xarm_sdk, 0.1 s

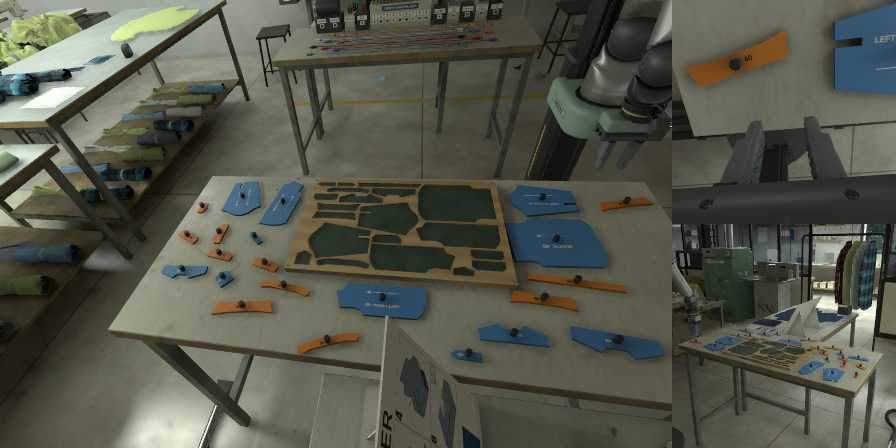R 362 -96 85, 0 0 -100, 0 -100 0, 33. Base. Camera 1103 -547 616, -68 -21 -71, -18 98 -12
arm.set_servo_cartesian([361.6, -95.9, 84.9, 179.8, 0.3, -0.1])
arm.set_gripper_position(254)
base.move(0.0, 0.0, 0.0)

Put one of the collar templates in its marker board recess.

arm.set_servo_cartesian([389.1, -59.1, 78.9, 180.0, 0.0, 0.0])
